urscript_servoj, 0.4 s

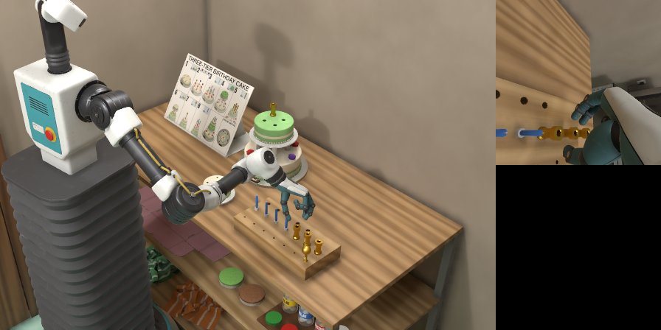R joints -9 52 97 10 -74 46, 358 -602 141, -24 -29 -93, 76 -64 0, 38, tips 15 20 125, 24 73 126, 6 74 126, -10 40 66, -22 39 59. Torso joints 446. Base. Camera -1005 -1460 1443, 65 50 -57, 61 -79 0
servoj([-0.1594, 0.9128, 1.6851, 0.1700, -1.2917, 0.8021])
rq_move(154)
set_thumb([0.015, 0.020, 0.125])
set_index([0.024, 0.073, 0.126])
set_middle([0.006, 0.074, 0.126])
set_ring([-0.010, 0.040, 0.066])
set_little([-0.022, 0.039, 0.059])
set_torso([0.446])
set_base([0.000, 0.000, 0.0000])

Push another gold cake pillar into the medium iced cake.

servoj([-0.1655, 0.9141, 1.6801, 0.1674, -1.2833, 0.8051])
set_little([-0.021, 0.039, 0.059])
